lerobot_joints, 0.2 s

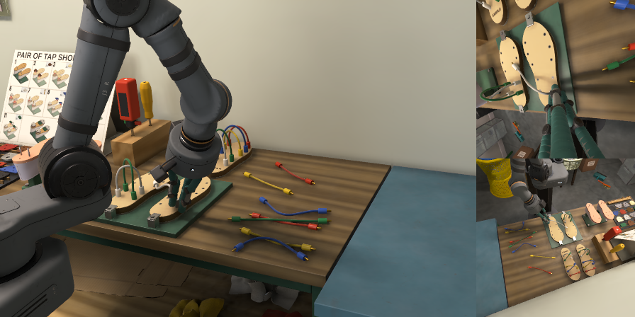R joints 26 14 15 139 35 49 -122, 459 -94 47, 25 44 -86, 51 -82 -26, 13. Torso joints 651. Base. Camera -461 -709 598, 82 42 -39, 43 -90 -6
{"j1.pos": 25.6, "j2.pos": 14.5, "j3.pos": 15.0, "j4.pos": 139.3, "j5.pos": 34.5, "j6.pos": 49.2, "j7.pos": -121.6, "grip.pos": 10, "t1.pos": 650.6, "forward.pos": 0.0, "left.pos": 0.0, "turn_left.pos": 0.0}

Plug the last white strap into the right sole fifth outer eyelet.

{"j1.pos": 24.1, "j2.pos": 14.9, "j3.pos": 18.0, "j4.pos": 139.6, "j5.pos": 37.8, "j6.pos": 45.6, "j7.pos": -123.1, "grip.pos": 0, "t1.pos": 649.6, "forward.pos": 0.0, "left.pos": -0.2, "turn_left.pos": 0.0}
